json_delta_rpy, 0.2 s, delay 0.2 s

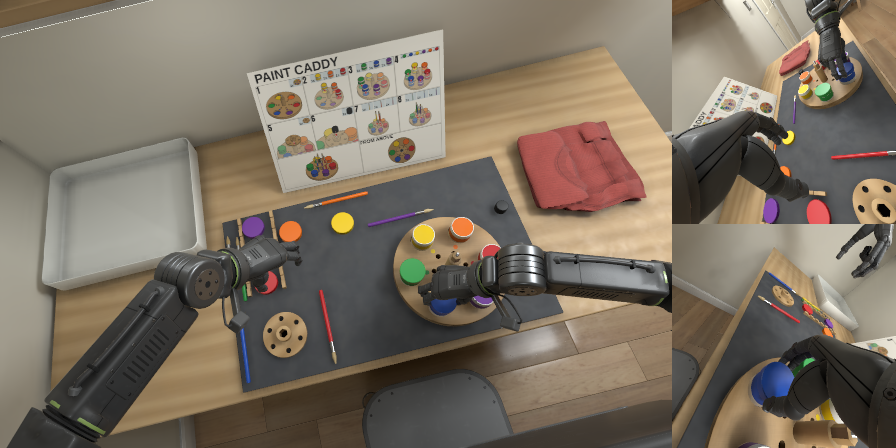R 339 -23 79, -3 -2 -100, 34 94 -3, 46, tips 13 11 104, 20 69 105, 5 69 105, -8 36 47, -18 35 43. L 431 270 212, 1 0 -100, -50 86 -1, 61, tips 13 -2 105, 20 -76 105, 5 -76 106, -8 -33 55, -18 -33 50. Base. Camera 195 154 894, 40 0 -91, -22 -97 -9

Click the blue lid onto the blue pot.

{"right": {"position": {"x": -0.3, "y": 0.2, "z": -3.5}, "grip": 0.58, "thumb": {"thumb_x": -2.0, "thumb_y": -27.0, "thumb_z": 6.0}, "index": {"index_x": 1.2, "index_y": 14.1, "index_z": 2.0}, "middle": {"middle_x": -0.1, "middle_y": 14.1, "middle_z": 3.0}}, "left": {"position": {"x": 15.9, "y": -13.9, "z": -13.9}, "rotation": {"roll": -0.1, "pitch": 0.0, "yaw": 1.5}, "grip": 0.89}}
